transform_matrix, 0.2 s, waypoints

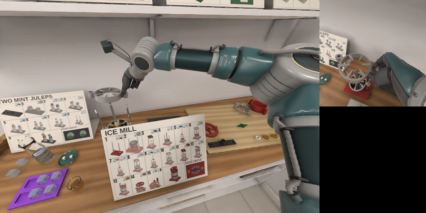R 537 183 335, -13 44 -89, 97 26 -1, 0, tips 17 38 123, 16 58 125, 6 45 63, -10 43 56, -22 41 51. Base. Head 3 37. Camera 141 4 570, 79 4 -61, 5 -100 0
matrix: -0.223 0.967 -0.127 0.537 0.860 0.256 0.442 0.183 0.460 -0.010 -0.888 0.335; gripper: 0.000; thumb: 0.017 0.038 0.123; index: 0.016 0.058 0.125; middle: 0.006 0.045 0.063; ring: -0.010 0.043 0.056; little: -0.022 0.041 0.051
base: 0.000 0.000 0.000
head: 0.049 0.650

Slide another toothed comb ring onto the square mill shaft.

matrix: -0.249 0.960 -0.132 0.537 0.849 0.282 0.447 0.191 0.467 -0.001 -0.885 0.312; thumb: 0.020 0.067 0.109; index: 0.022 0.028 0.109; little: -0.021 0.041 0.051
head: 0.048 0.650
